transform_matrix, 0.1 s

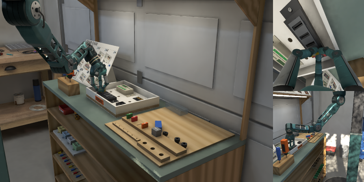R 499 279 898, 8 0 -100, -50 87 -4, 3, tips 0 -11 151, 6 3 150, -9 5 151. Base. Camera -148 -1057 1389, 52 79 -32, 83 -56 -1
matrix: -0.864 -0.497 0.080 0.499 -0.498 0.867 0.003 0.279 -0.071 -0.038 -0.997 0.898; gripper: 0.003; thumb: 0.000 -0.011 0.151; index: 0.006 0.003 0.150; middle: -0.009 0.005 0.151
base: 0.000 0.000 0.000

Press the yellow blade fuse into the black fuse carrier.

matrix: -0.864 -0.499 0.071 0.499 -0.500 0.866 0.000 0.279 -0.062 -0.036 -0.997 0.898; gripper: 0.000; thumb: -0.001 -0.001 0.145; index: -0.001 -0.001 0.146; middle: 0.003 -0.006 0.142
